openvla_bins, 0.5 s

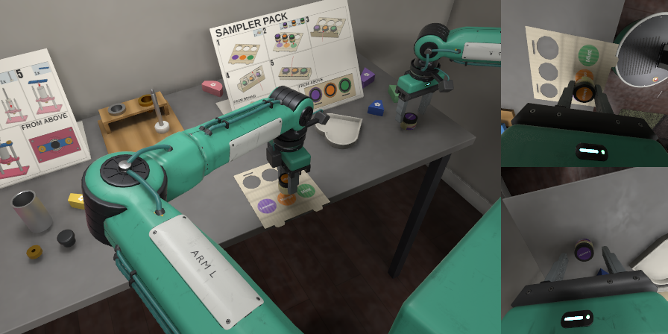R 441 -147 1060, 5 71 70, -91 33 -26, 68. L 85 34 889, 5 71 71, 41 63 -66, 38. Camera 716, -5 -71 -71

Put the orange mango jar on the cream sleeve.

129 139 139 128 128 128 158 130 144 144 128 128 128 0
